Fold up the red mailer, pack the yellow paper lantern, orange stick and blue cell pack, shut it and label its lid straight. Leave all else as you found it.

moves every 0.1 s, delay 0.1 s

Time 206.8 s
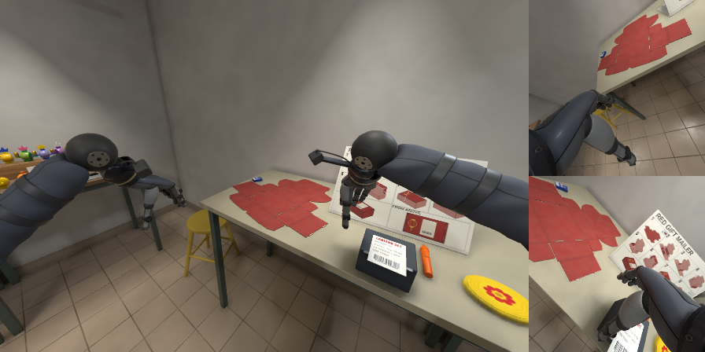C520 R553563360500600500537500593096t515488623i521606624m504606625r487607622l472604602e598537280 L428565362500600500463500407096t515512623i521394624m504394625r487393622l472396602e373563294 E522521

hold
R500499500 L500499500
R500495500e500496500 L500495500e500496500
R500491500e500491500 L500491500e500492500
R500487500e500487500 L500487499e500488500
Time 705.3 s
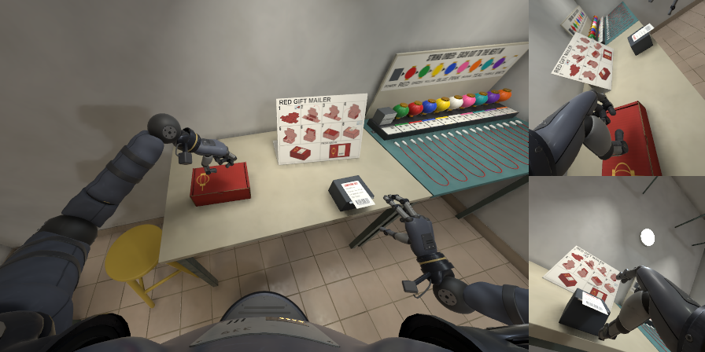C550 R594628323480553582497416554093t515493624i524600625m506603625r490540566l479539559e635556243 L457614359500600500413500451017t517476606i517431608m506457574r490460566l479461560e390594293 E500550

R493520518t500512500i500489500m500488500e495533493 L449500512500490500500
R495516516t500511500i500488500m500488500 L452500513500490500500
R497512514t500513500i500487500m500488500 L452499513500490500500
R496506515t500512500i500488500m500488500 L451500512500490500500
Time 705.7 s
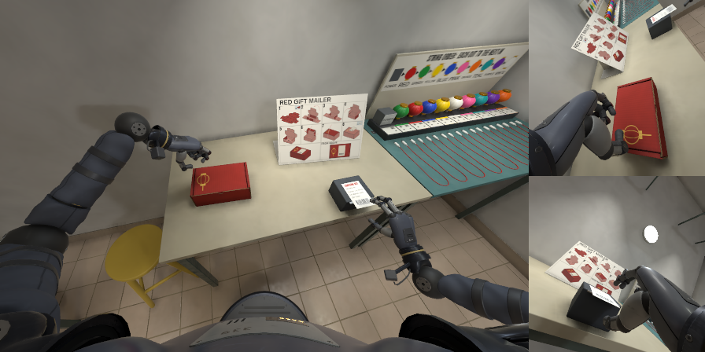C550 R592637331480553583497416553059t515511625i524583625m506586625r490540566l479539559e634570241 L435614365500600500422500438017t517476606i517431608m506457574r490460566l479461560e382590285 E500550

R496503516t500510500i500488500m500488500 L454501511500491501500
R496501516t500509500i500489500m500488500 L472500507500494501500
R497500514t500508500i500495500m500490500
R499500508t500503500i500496500m500495500 L500499500
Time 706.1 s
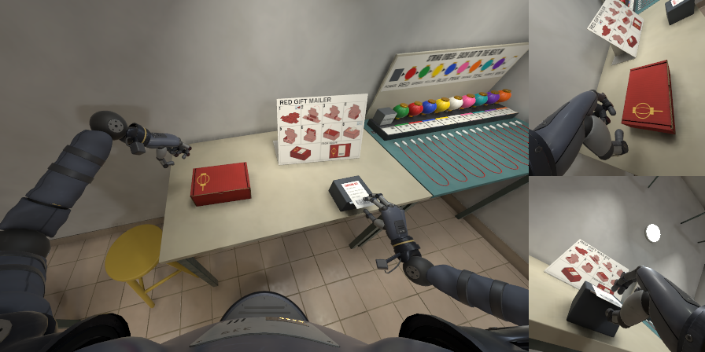C550 R590638338480553583497416553032t515523625i524569625m506571625r490540566l479539559e632576241 L420614368500600500429500429017t517476606i517431608m506457574r490460566l479461560e378587282 E500550

Rt500501499m500499500
Rt501506498i500495499m500497499r500500499l500500499
Rt500503500i500499500m500499500l501500500
R499500500t501508499i500498499m500496499r500500498l500500499
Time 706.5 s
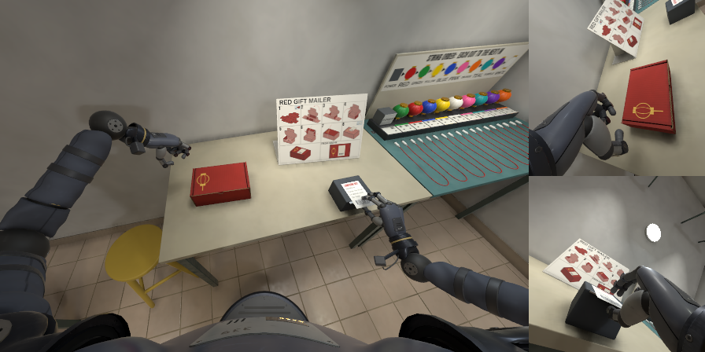C550 R590638339480553583497416554023t515528624i524565625m506567625r490540566l478539559e632577242 L420614368500600500429500430017t517476606i517431608m506457574r490460566l479461560e377587282 E500550

Rt500501501i500497501m500496501r500500501l500500501
Rt500503500r500500501
Ri500497501m500496501
Rt500503501i500494500m500495500 L500500500
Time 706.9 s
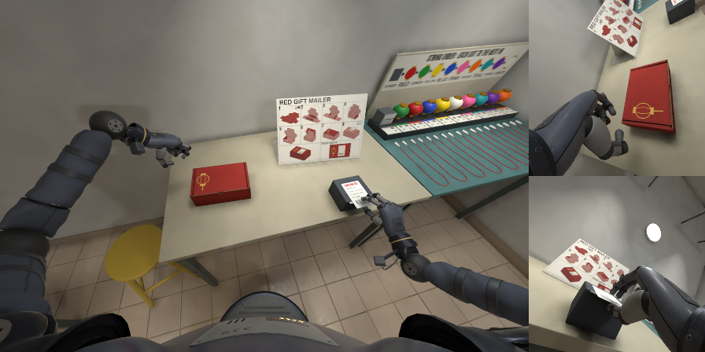C550 R589638339480553583497416554016t515532624i524562626m506563626r490540566l478539560e632577242 L420614368500600500429500430017t517476606i517431608m506457574r490460566l479461560e377587282 E500550

Rt500503500i500493499m500494499
R501500499t500504500i500493499m500494499
Rt500505500i500494500m500495500
R500500500i500496500m500496500
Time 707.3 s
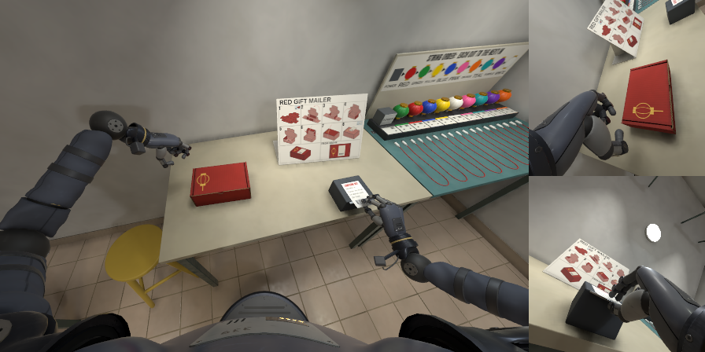C550 R590638339480553583497416553005t516536624i524555625m506556625r490540566l478539560e632577242 L420614368500600500429500430017t517476606i517431608m506457574r490460566l479461560e377587282 E500550

Rt499504500i500496500m500495500
Rt500502499i500498499m500499499
Rt500508497i499496498m500497498r500500499l501500499
Rt501515494i498494497m499494496r500500497l501500497
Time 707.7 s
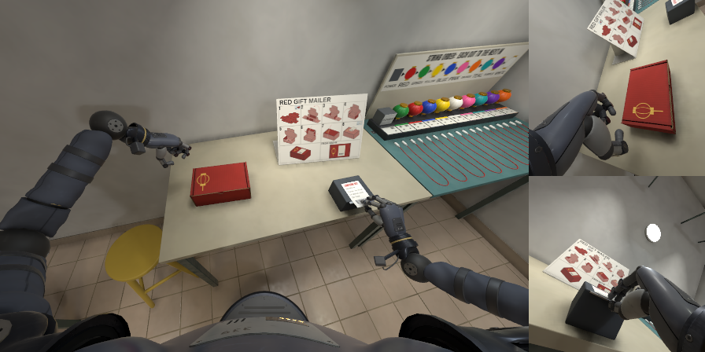C550 R590638339480553583497416553000t515538625i524552626m507554625r490540566l478539560e632577242 L420614369500600500429500430017t517476606i517431608m506457574r490460566l479461560e377587282 E500550

Rt502517493i497492497m499492496
Rt502516494r500500497l501500497
Rr500500497l501500497
Rr500500497
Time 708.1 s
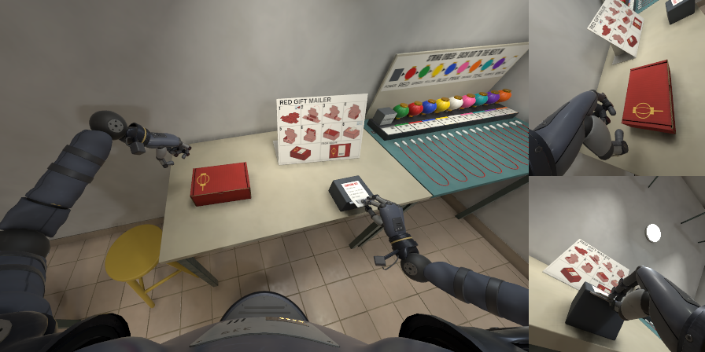C550 R590638339480553583497415553000t515540624i523552625m506553625r490540563l479539556e632577242 L420614369500600500429500430017t517476606i517431608m506457574r490460566l479461560e377587282 E500550

Ri499492497r500500497l500500498
R500499500t502514495r500500497l500500498
R500493500l500500498
R500486500
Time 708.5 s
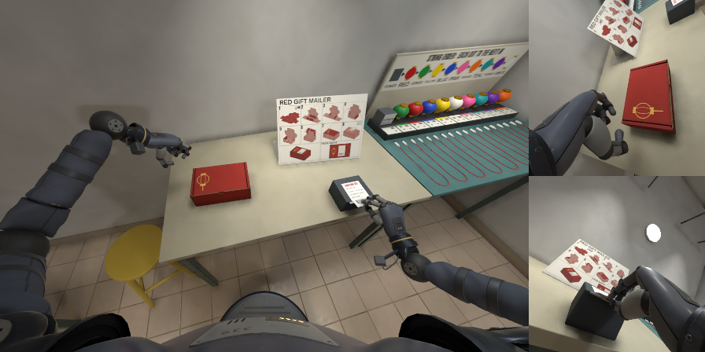C550 R590637339480553583497416553000t515540624i524551625m506553625r490540559l479539553e632577242 L420614368500600500429500430017t517476606i517431608m506457574r490460566l479461560e377587282 E500550

R500479499r500501498l500501499
R501475497
R502470494
R502468490r499501499l500501499
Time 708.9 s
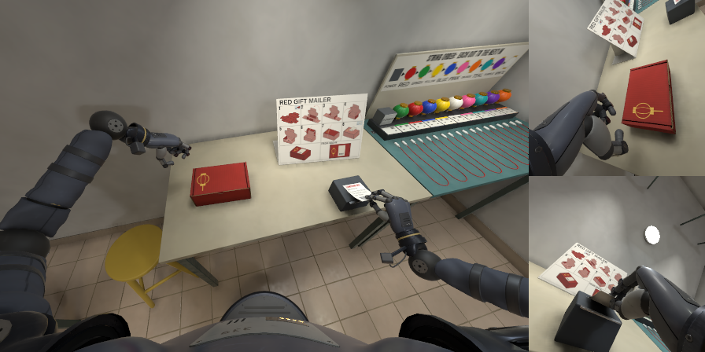C550 R590628339481553582497416554000t515541624i524551625m506553625r491541557l479540552e634569242 L420614369500600500429500430017t517476606i517431608m506457574r490460566l479461560e377587282 E500550

R500468485
R495470483
R481478491i497492496r500502499l500501499
R466486501500501500500
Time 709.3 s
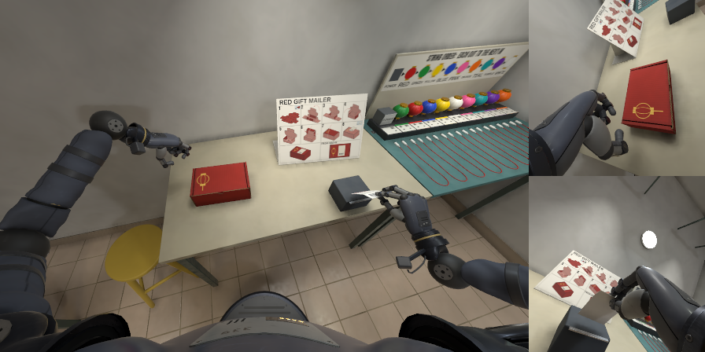C550 R588615332481553582497416554000t515541624i524551625m506553625r490541557l478541551e636551245 L420614368500600500429500430017t517476606i517431608m506457574r490460566l479461560e377587282 E500550

R456493509 L500500500
R451498513501501500500
R449499515501501500500
R449500514
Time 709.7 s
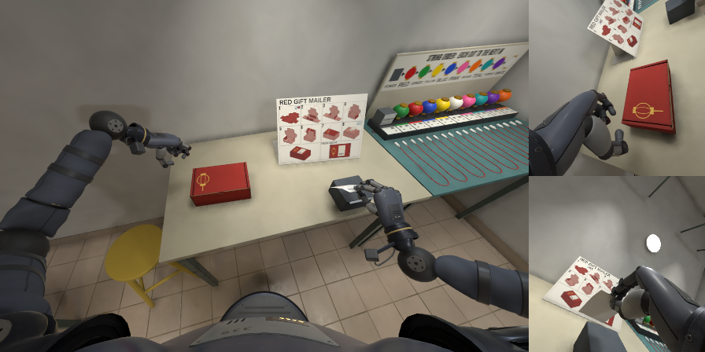C550 R568612337482553583498416554000t515541623i523552625m506552625r490543556l478542550e635564243 L420614368500600500429500430017t517476606i517431608m506457574r490460566l479461560e377587282 E500550

R449500514500500500500
R449499515500501500500
R449499515
R449500515e461550525
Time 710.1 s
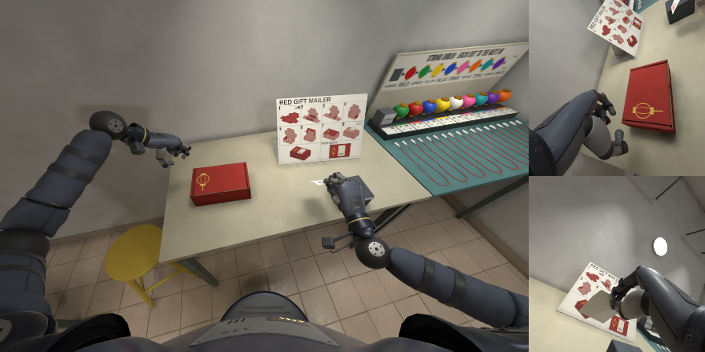C550 R549612342483553583499416554000t515541623i523552625m506552625r490543556l478542550e624594246 L420614368500600500429500430017t517476606i517431608m506457574r490460566l479461560e377587282 E500550

R448500515500500500500e458543528
R449500514500501500500
R449499514
R450499514500501500500
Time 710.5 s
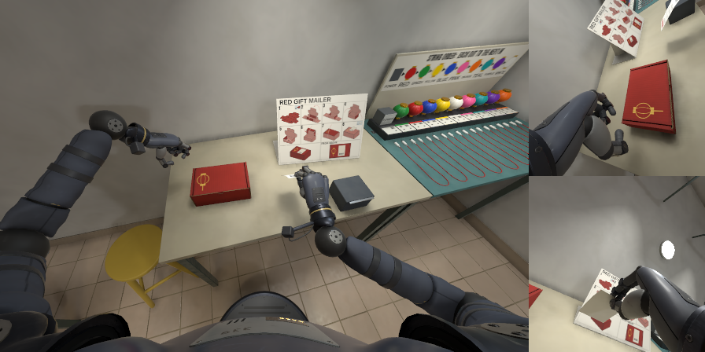C550 R523612350485553583500416554000t515541623i523552625m506552625r490543556l478542550e605614257 L420614368500600500429500430017t517476606i517431608m506457574r490460566l479461560e377587281 E500550

R450500514
R450501514
R450501514500500500500
R450501514
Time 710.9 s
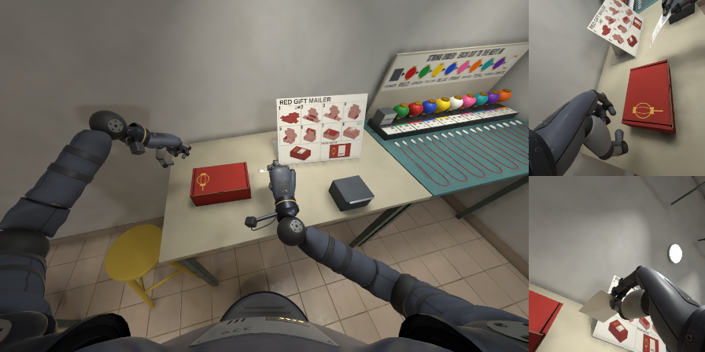C550 R501612356485553584500416554000t515541623i523552625m506552625r490543556l478542550e583624268 L420614368500600500429500430017t517476606i517431608m506457574r490460566l479461560e377587281 E500550

R450502514
R450503514
R450504514500500500500
R450504514e454492519
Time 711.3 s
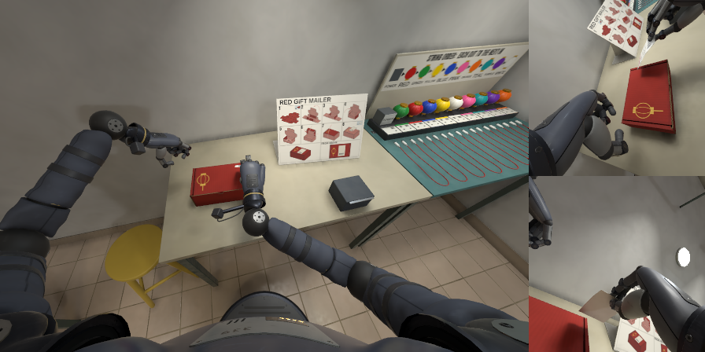C550 R478613363486553584500416554000t515541623i523552625m506552625r490543556l478542550e560626276 L420614368500600500429500430017t517476606i517431608m506457574r490460566l479461560e377587282 E500550

R450504514e460483528
R454503513e466477532
R472502508e480483521
L501500500
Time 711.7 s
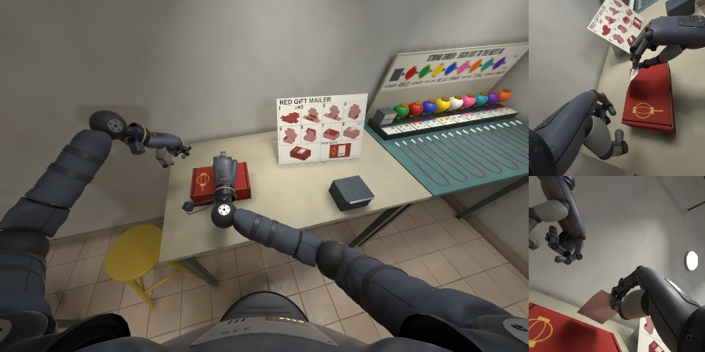C550 R458615369486553584500415553000t515541624i522551625m506552624r490543556l478542550e542619287 L420614368500600500429500430017t517476606i517431608m506457574r490460566l479461560e378587281 E500550

hold
hold
hold
hold
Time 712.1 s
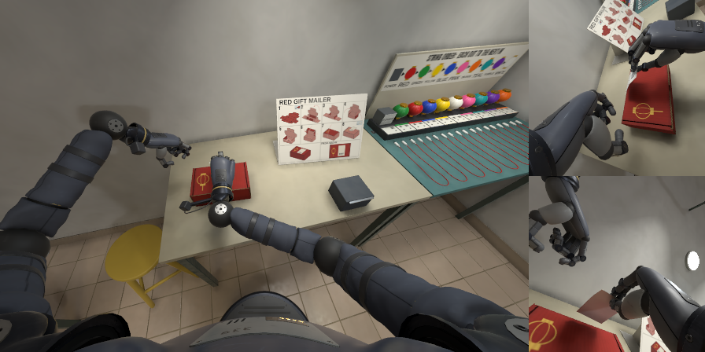C550 R457615369486553584500416554000t515541624i522551625m506552624r490543556l478542550e540618289 L420614369500600500429500430017t517476606i517431608m506457574r490460566l479461560e377587282 E500550

hold
R500500500
L500499499
Rt501513495i499492497
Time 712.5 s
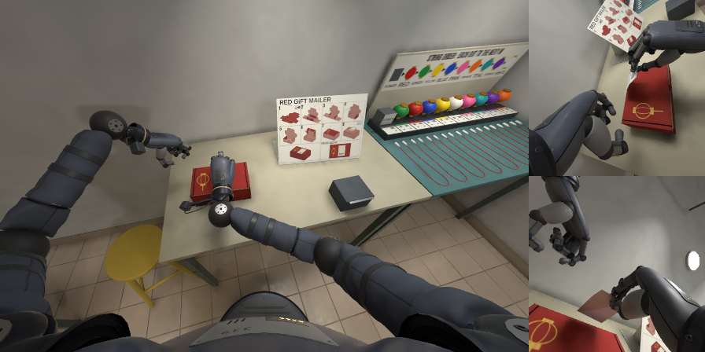C550 R457615369486553584500416554000t515541624i522551625m506552624r490543556l478542550e540618289 L420614368500600500429500430017t517476606i517431608m506457574r490460566l479461560e377587282 E500550

hold
R500500499
R500504498500500499500e502499502 L500500500
R500512497501500496500e504496507
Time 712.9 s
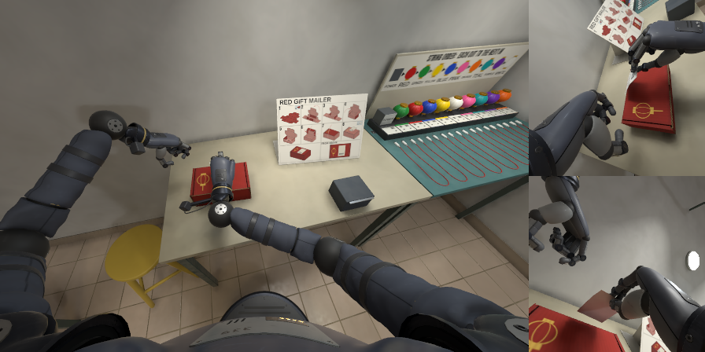C550 R457615369486553584500416554000t515541624i523551625m506552624r490543556l478542550e540618289 L420614368500600500429500430017t517476606i517431608m506457574r490460566l479461560e377587281 E500550

R500515496501500495500e504496507
R501513494e504498504 L501500501
R502512493e505498503 L510504505500503500500
R502514492e505497505 L526511511500509500500
